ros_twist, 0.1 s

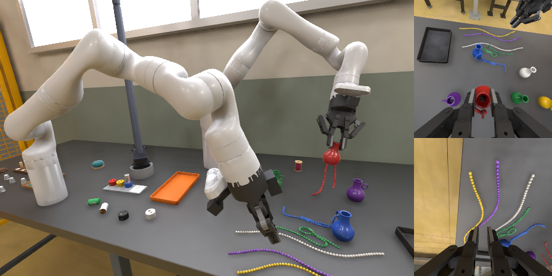R 610 229 95, 18 37 -91, -90 43 0, 15. L 484 578 200, 31 -47 -83, -66 -73 17, 24. Camera 883 -5 397, -90 34 -28, 36 93 -5

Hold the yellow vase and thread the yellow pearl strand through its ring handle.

right_twist: {linear: {x: 0.000, y: 0.001, z: 0.000}, angular: {x: 0.00, y: 0.00, z: 0.00}}
right_gripper: {position: 0.015}
left_twist: {linear: {x: 0.011, y: 0.076, z: -0.032}, angular: {x: 0.39, y: -0.18, z: -0.20}}
left_gripper: {position: 0.000}
